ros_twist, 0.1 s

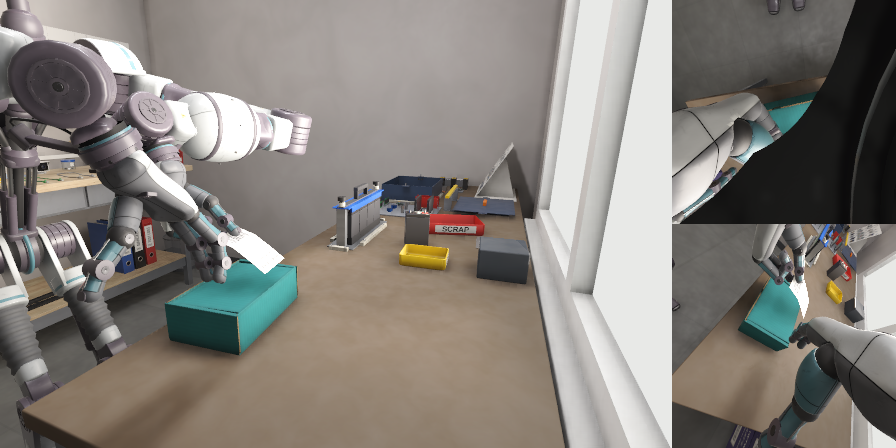R 706 -137 161, 20 -23 -95, -4 97 -24, 119, tips 21 -29 142, 30 145 143, 6 146 145. L 608 76 163, 80 39 -45, 32 36 88, 0, tips 21 -50 153, 26 -63 155, 9 -56 78. Base. Camera 1136 -409 364, -50 83 -26, 86 52 0

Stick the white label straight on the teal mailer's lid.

right_twist: {linear: {x: 0.000, y: 0.000, z: 0.000}, angular: {x: 0.00, y: 0.00, z: 0.00}}
right_gripper: {position: 0.119}
right_thumb: {thumb_x: 0.000, thumb_y: 0.000, thumb_z: 0.000}
right_index: {index_x: 0.000, index_y: 0.000, index_z: 0.000}
right_middle: {middle_x: 0.000, middle_y: 0.000, middle_z: 0.000}
left_twist: {linear: {x: -0.029, y: -0.035, z: -0.026}, angular: {x: 0.00, y: 0.00, z: 0.00}}
left_gripper: {position: 0.000}
left_thumb: {thumb_x: 0.000, thumb_y: 0.000, thumb_z: 0.000}
left_index: {index_x: 0.000, index_y: 0.000, index_z: 0.000}
left_middle: {middle_x: 0.000, middle_y: 0.000, middle_z: 0.000}
cmd_vel: {linear: {x: 0.000, y: 0.000}, angular: {z: 0.00}}
